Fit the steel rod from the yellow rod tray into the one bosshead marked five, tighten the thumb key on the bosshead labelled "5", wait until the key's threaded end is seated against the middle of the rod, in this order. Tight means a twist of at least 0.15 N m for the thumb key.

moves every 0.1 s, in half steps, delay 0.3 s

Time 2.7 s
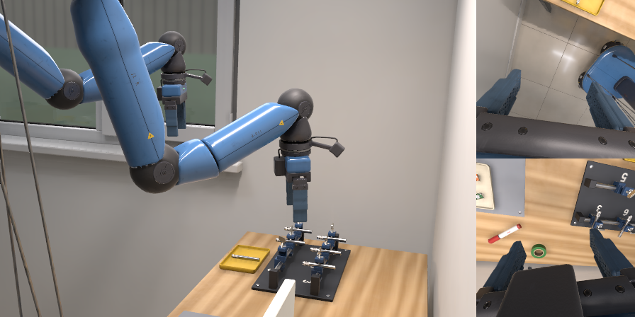C511 R535590564507599508495493600094e463559526 L460563658506600505488506401094e397531608

hold
R497502505500508500500 L501500503502500497500
R494506513501520498500 L500498507507498492500
R490512524500536496500 L499498513512498488500
R487516537501552494500 L500500519518498483500
R483518543502564492500 L502498524521498477500
R481520547502568492500 L501496526522496476500
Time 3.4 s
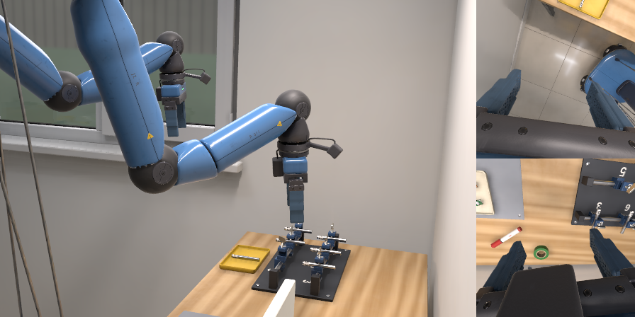C511 R534591566509599507506492600094e463559526 L460563659510599509490510401094e396533608

R480522549505570491500 L501496526522496476500
R482522550507572488500 L501498526522496476500
R483522548509572489500 L501496529521496477500
R483520548512570488500 L500496535518496478500
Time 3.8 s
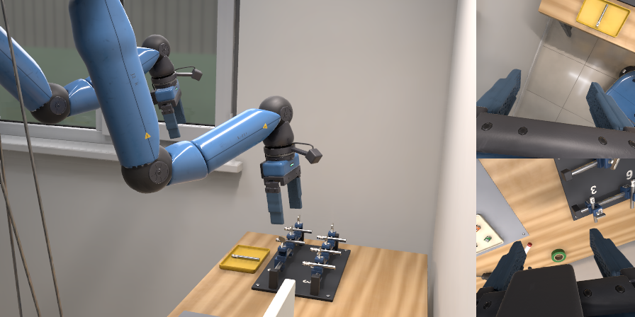C511 R530596576517599502552489585094e459560528 L461563665526593524495527404094e390540604

R482520550513570487500 L498496538512496484500
R480520549514570485500 L493498538503494490500
R482522550515568486500 L495500527
R482522550518568485500
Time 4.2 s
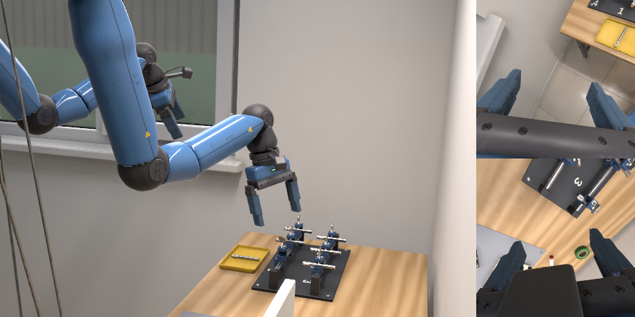C511 R526601587526597497587478544094e457559532 L461562672540583538503540409094e384546601

R483520548519568484500
R481520547520568482500
R480520549522566483500
R480520549524566484500
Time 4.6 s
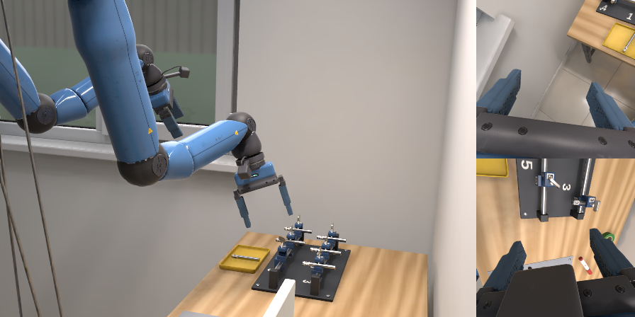C511 R522606598535594493593465491094e455558537 L460562677542582539507541409094e382545602

R482520550526566483500
R482522550526564483500
R480522549529564487500
R479520550532564489500
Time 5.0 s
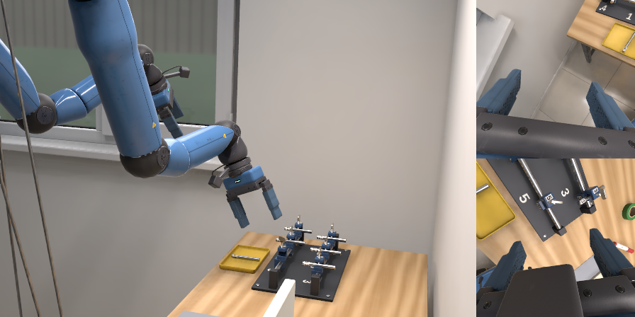C511 R518611609542590488569460441094e455556544 L460562676542582540506541409094e382545602

R479520550532564489500
R477522549532564489500 L500498500
R478520548531560491500
R480518544530554493500
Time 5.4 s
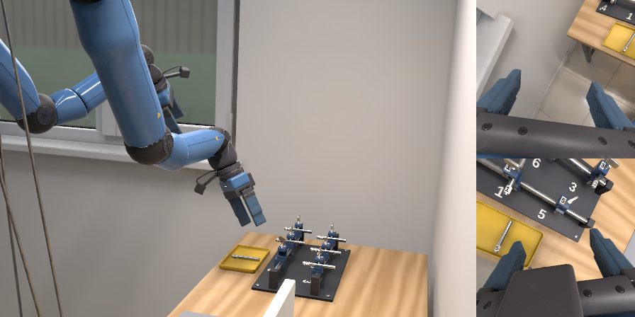C511 R513616620545588486527472408094e456552554 L460562676541582539506541409094e382545602

R485514536525544494500
R490510524516532496500
R493506515511518497500
hold
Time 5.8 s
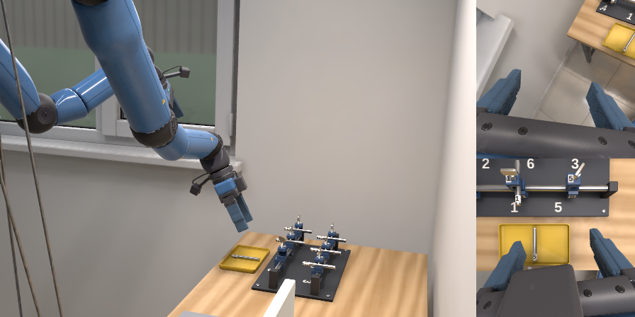C511 R509620630545588486482494402094e457544566 L460562676541582539506541409094e383545602

hold
hold
hold
hold
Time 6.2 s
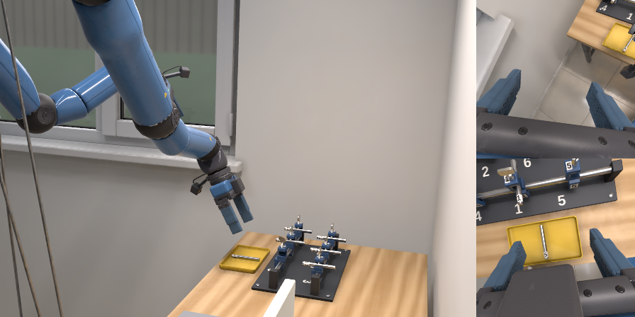C511 R508621633545588487471500404094e457541570 L460562676541582539506541409094e383545602

R500498500
Re499508497
Re499516495 Le503510502
Re497524493 Le505514503
Re498530492 L501496498e506516506
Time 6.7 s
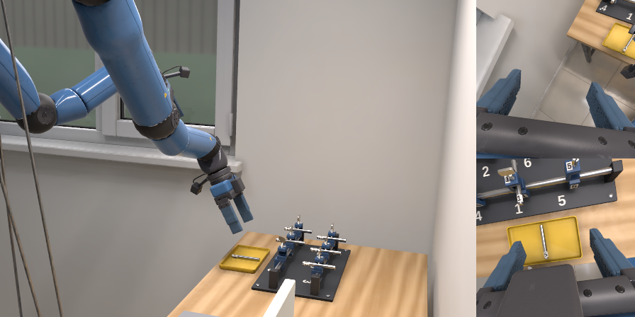C511 R508621633545588487471500404094e457541570 L460562676542582539506541409094e383545602

Re496536491 L500496500e508520507
R500498500e496540491 Le509522508
Re498542492 L500498500e511524509
Re497544493 Le511526509
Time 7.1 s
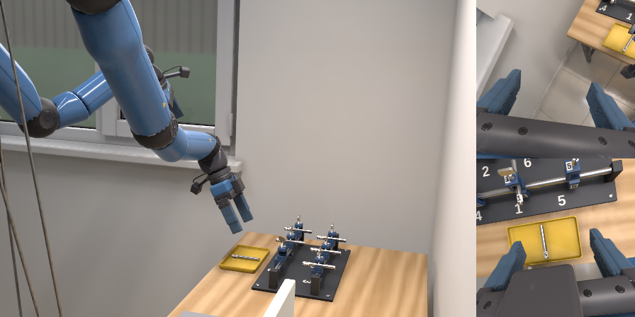C511 R508621633545588487471500404094e457546569 L460562676542582539506541409094e383548603

Re499544495 Le512526512
Re498542496 Le512526512
Re499540497 Le512524512
Re500540500 Le512524512
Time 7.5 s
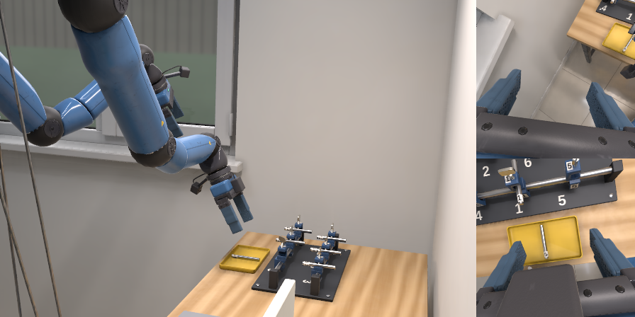C511 R508621633545588487472500404094e456555566 L460562676542582539506541409094e385553605

Re500540500 Le512524512
Re500540500 Le513522513
Re501538503 Le513522513
Re501538503 Le512522512
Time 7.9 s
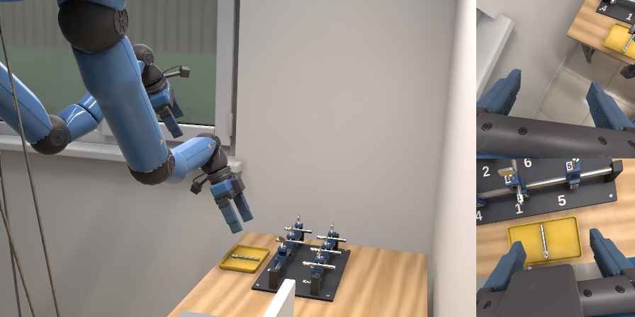C511 R508621633545588487472500404094e456565565 L460562676542582539506541409094e388559608

Re502534504 L500500500e512520512
R500500500e502526504 Le509516508
Re501520503 Le508512507
hold
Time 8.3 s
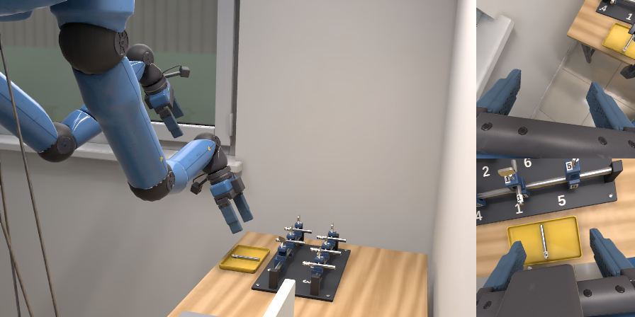C511 R508621633545588487472500404094e456574565 L460562676542582539506541409094e391564610

Re501510503 Le503506502
hold
hold
R500500500
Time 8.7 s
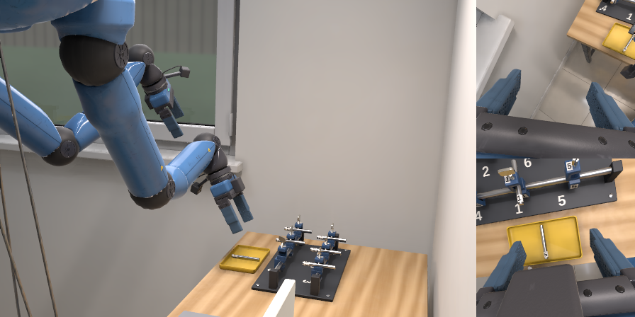C511 R508621633545588487471500404094e456579566 L460562676542582539506541409094e392567612

hold
L498502499
R500500500500502500460
R496510507501502505460
R486526519503500511460
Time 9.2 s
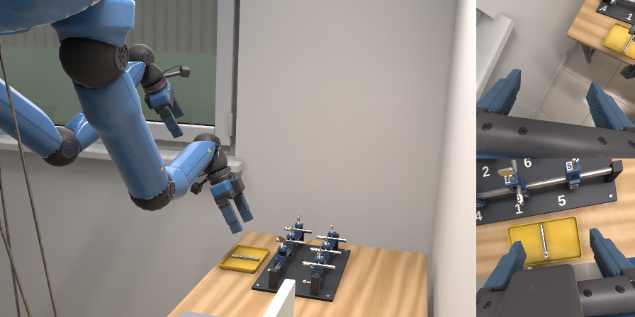C511 R508621633545588487471500404094e456579566 L460562676542582539506541409094e393567612

R479544534506500518500
R472558546507500523500
R473554544507500523460
R478540533507500519466
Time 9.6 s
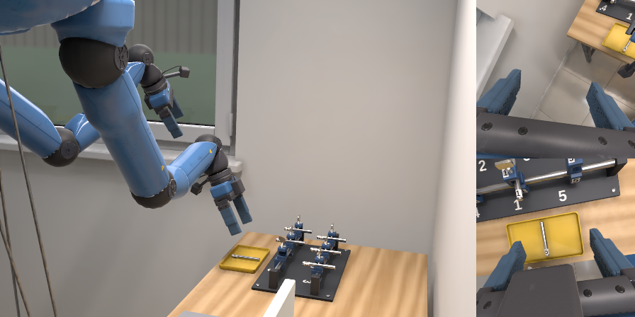C511 R506624635541590487471500404094e456578567 L460562676542582539506541409094e393567612

R486522519505498510500
R494508506
R499500502502500501500
R500500500
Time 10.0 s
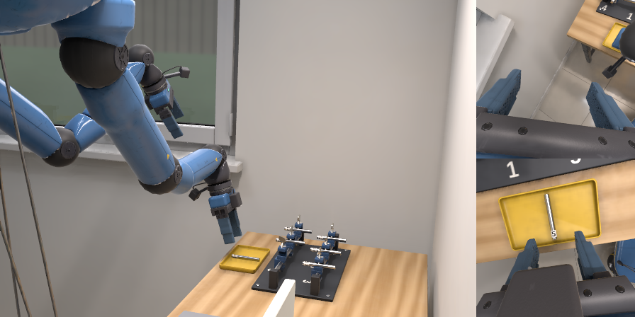C511 R501635644527596491470499404047e459572574 L460562677541582539506541409094e393567612

hold
hold
hold
hold
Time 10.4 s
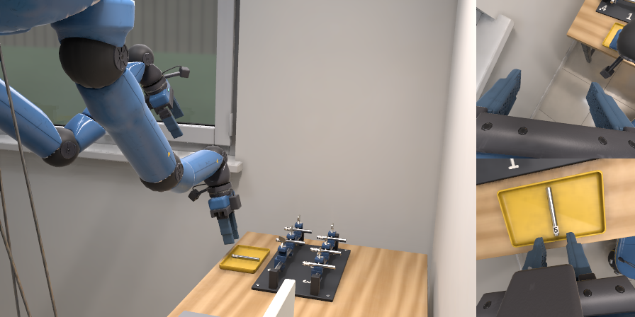C511 R500636645525597493471500404031e459571575 L460562676542582539506541409094e393567612

R504514498
R509530496
R512538496
R511538497
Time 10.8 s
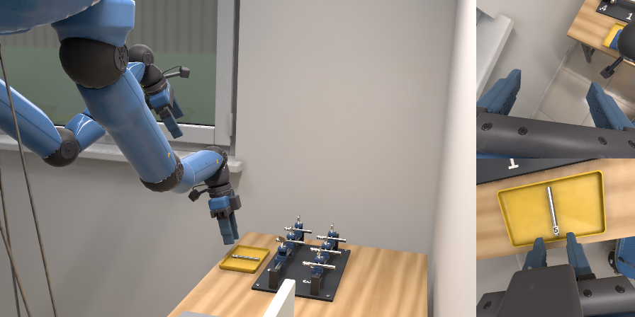C511 R500637645525597493471500404031e459571575 L460562676542582539506541409094e393567612

R508530498
R507520497
R504510498
hold
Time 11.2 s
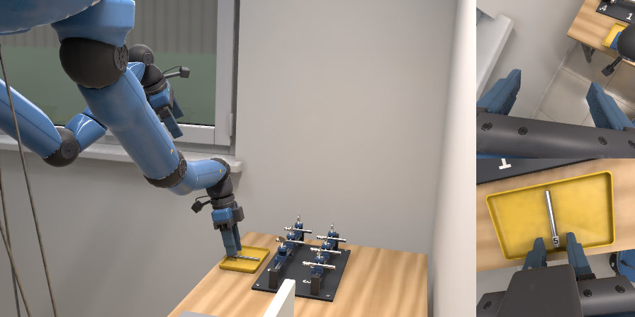C511 R503645645525597492471500404031e461569576 L460562676541582539506541409094e393567612

hold
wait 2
R500500500500500500468
hold
hold
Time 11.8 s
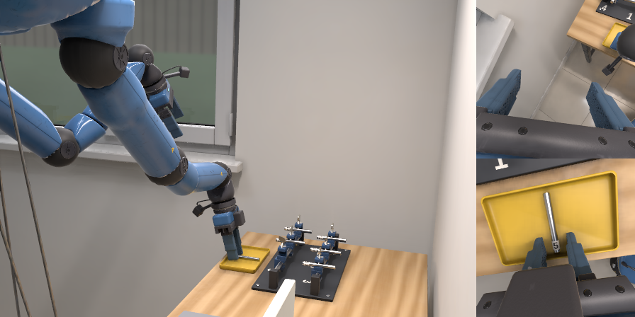C511 R503647644525597493471500404032e462568577 L460562676542582539506541409094e393567612

hold
hold
hold
hold
hold
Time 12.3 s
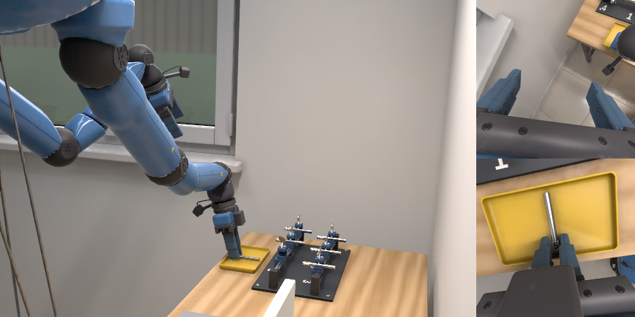C511 R503647644525597493471500404010e462568577 L460562676542582539506541409094e393567612

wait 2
R500482500
R501464494
R508458475
R516456451
R520456433
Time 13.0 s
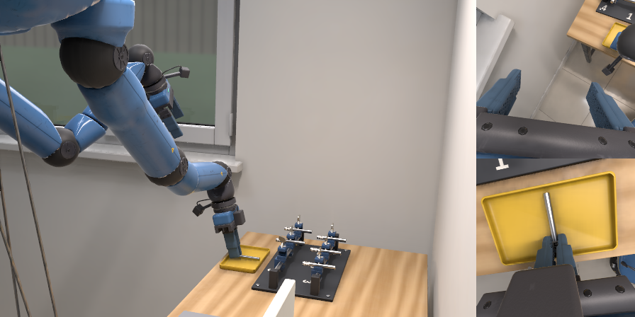C511 R503646644525597493471500404009e462569576 L460562676541582539506541409094e393567612

R521462426
R521476431
R517486440
R511496455
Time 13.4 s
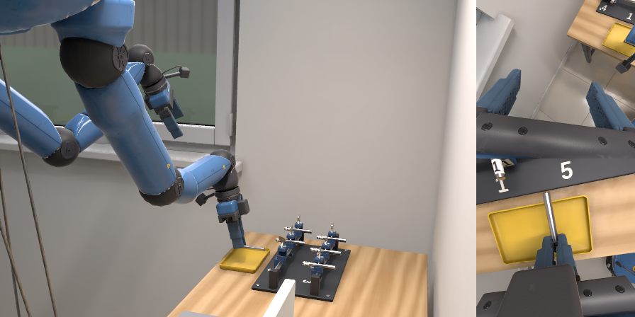C511 R507636635525597493471501404009e460579565 L460562676542582539506541409094e393567612

R507500469
R502500485
R500500496
hold
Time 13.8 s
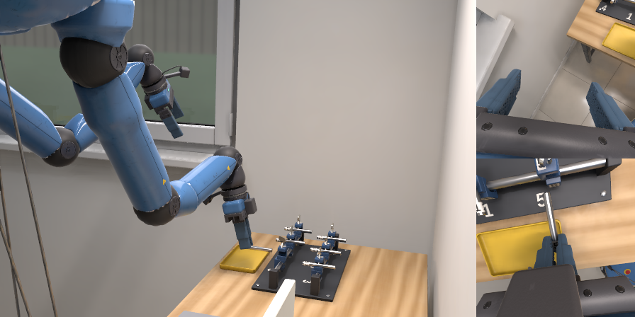C511 R510632622525597493471500404009e459585555 L460562676542582539506541409094e393567612

hold
hold
R507500497
R513498494
R515498495
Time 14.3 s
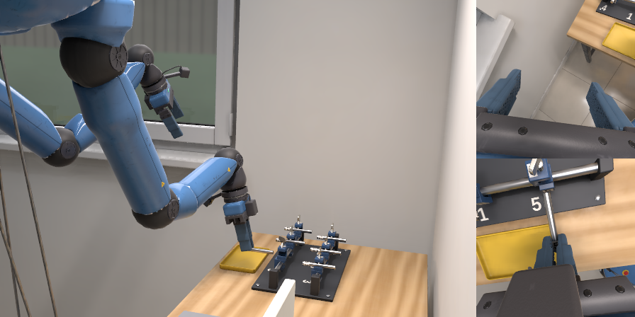C511 R511633620525597492471500404009e459586554 L460562676542582539506541409094e393567612

R512500496
R512502496
R513502494
R518500494
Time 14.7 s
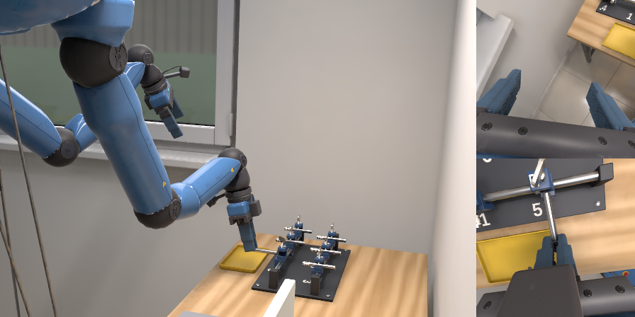C511 R513633619525597493471500404009e460586554 L460562676542582539506541409094e393567612

R520498494
R523498493
R527500491
R527500491
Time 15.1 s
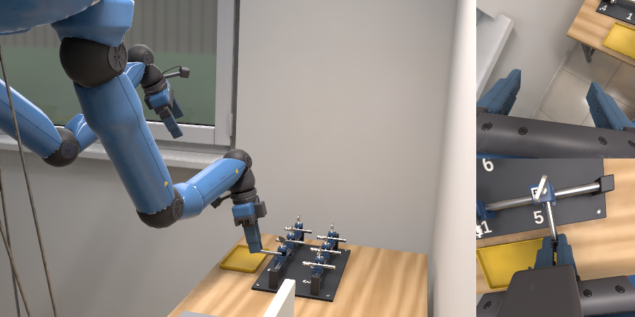C511 R517633618525597492471500404009e462585554 L460562676542582539506541409094e393567612

R524500491
R520500494
R515502495
R508502498
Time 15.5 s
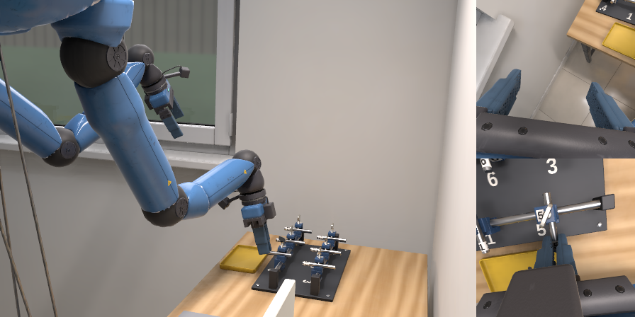C511 R523633616525597493471500404009e464584554 L460562676542582539506541409094e393567612

hold
hold
R500502500500500500522
hold
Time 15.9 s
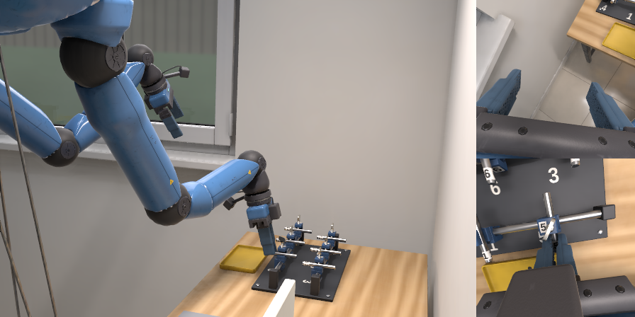C511 R525633615525597492471500404009e466584554 L460562676542582539506541409094e393567612

hold
hold
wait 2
R498494499
R493478500
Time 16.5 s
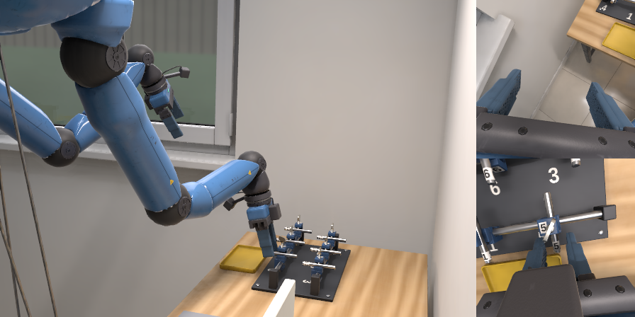C511 R526634615525596492471500404031e466584554 L460562676541582539506541409094e393567612

R489458503
R485436505499498502500
R482426506498490503500
R495448501494460510500
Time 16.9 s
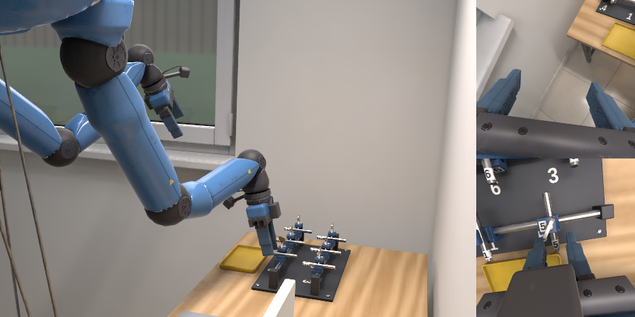C511 R525631615525597492471500404031e466584554 L460562676542582539506541409094e393567612

R508478498489428519500
R516496496488414523500
R518502494491412523500
R518500494496410521500
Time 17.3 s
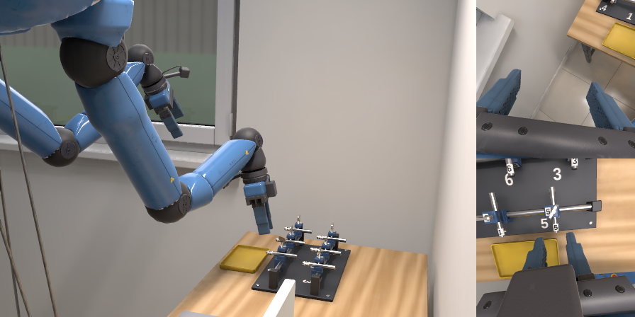C511 R522618616522597494485497401031e466583556 L460562676542582539506541409094e393567612

R518498494498408520500
R518498494498408515500
R518500494500408512500
R519500493501408505500
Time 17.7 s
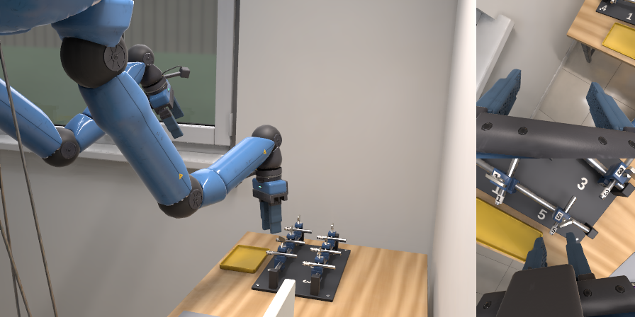C511 R526618615508600498551494414031e472580556 L460562676541582539506541409094e393567612

R520502494502410501500
R512510496500416500500
R504518498500428500500
R500524500500456500500
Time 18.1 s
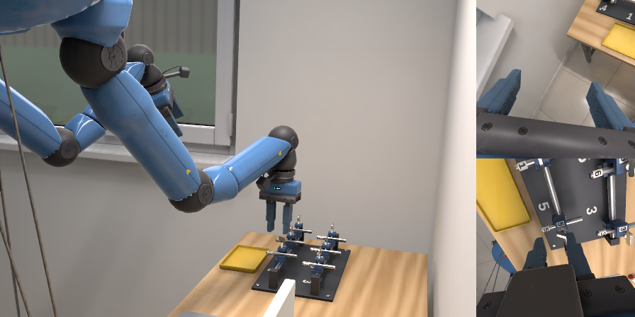C511 R530618614500600500595500469031e477577556 L460562676542582539506541409094e393567612

R500526500500482500500
R500516500
hold
R498500499
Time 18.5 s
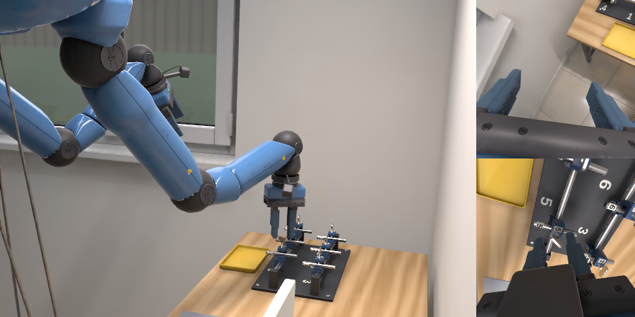C511 R532622613499600500598500520031e478577556 L460562676542582539506541409094e393567612

hold
hold
hold
R500498500500500500469
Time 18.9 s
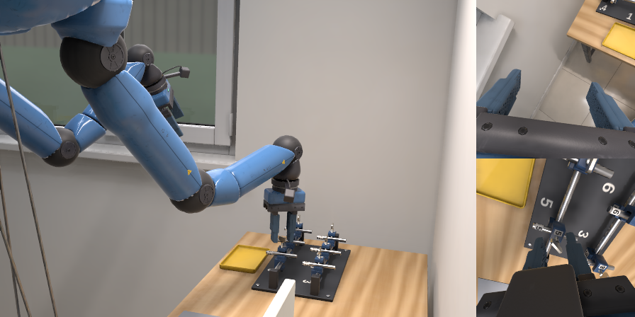C511 R532624613500600500597500522031e478577556 L460562676541582539506541409094e393567612

hold
hold
hold
R498500499
hold
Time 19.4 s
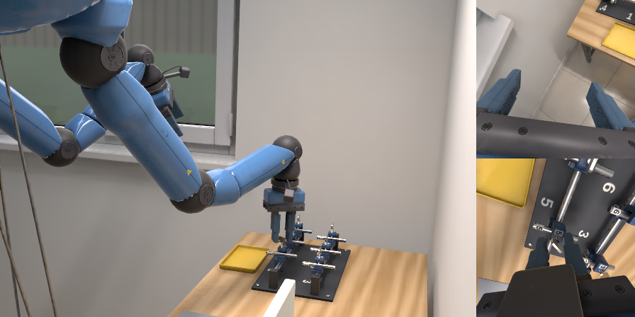C511 R532624613500600500597500522018e478577556 L460562676541582539506541409094e393567612

hold
hold
R498500499500548500506
R498500499500596500500
R498500499500610500500
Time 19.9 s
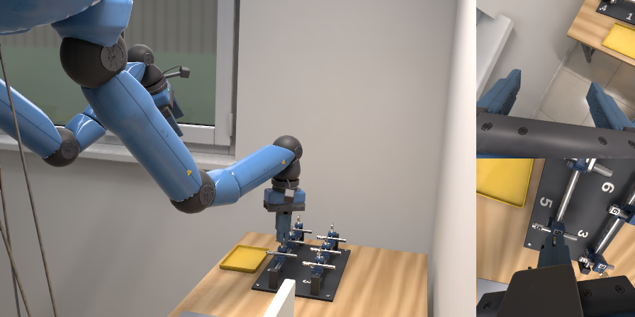C511 R532624613500600500597500522003e478577556 L460562676541582539506541409094e393567612

R498500499499612502500
R498500499499612502500
R497500498500612500500
R497500498500612500500
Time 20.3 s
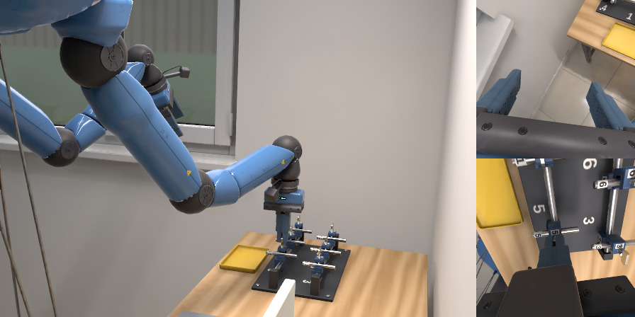C511 R532624613501600500594500465003e478577556 L460562676541582539506541409094e393567612

R497500498502612501500
R497500501502610501500
R497500501499610502500
R497500501500612500500
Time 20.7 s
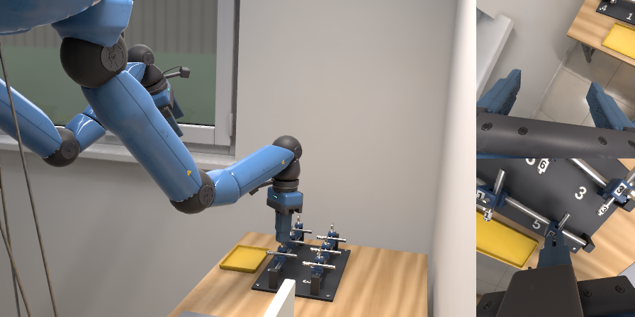C511 R532624613500600500534500406003e478577556 L460562676541582539506541409094e393567612

R497500501500612500500
R497500501502612501500
R497500501502612501500
R497500501500612500500
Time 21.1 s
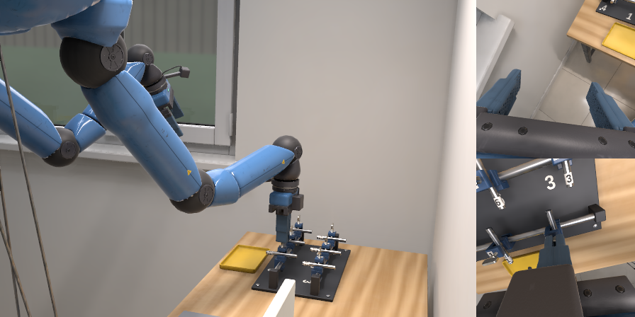C511 R532624613500600500451500413003e478577556 L460562676541582539506541409094e393567612

R497500501500612500500
R497500501500612500500
R497500501500604500500
R497500501500564500500
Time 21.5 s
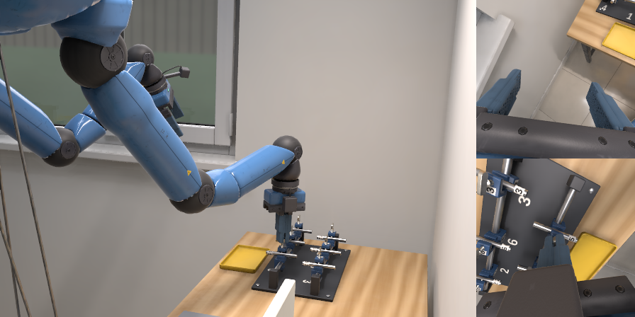C511 R532624613500600500402500481003e478577556 L460562676541582539506541409094e393567612

hold
R498500499500502500500
hold
R497500501500500500528
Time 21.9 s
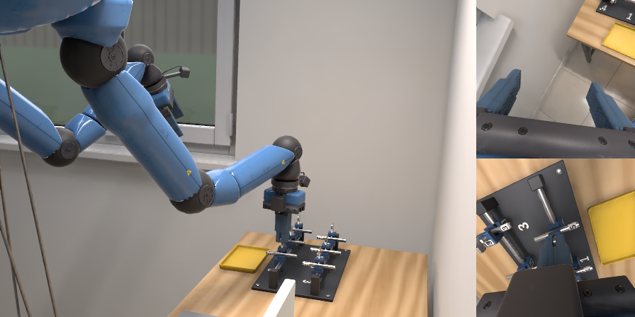C511 R532624613500600500413500550003e478577556 L460562676541582539506541409094e393567612

hold
hold
R500500500
hold
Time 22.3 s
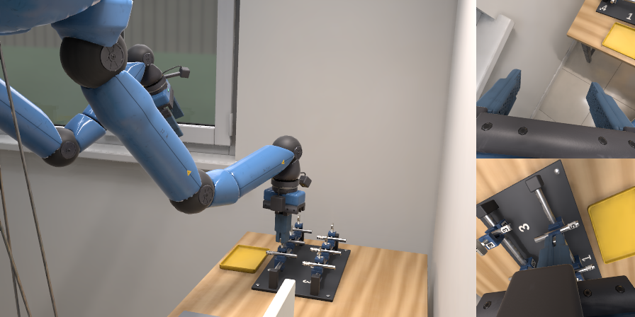C511 R532624613500600500414500551003e478577556 L460562676541582539506541409094e393567612

hold
R500498500500492500500
R500498500500454500500
R500498500500412500500
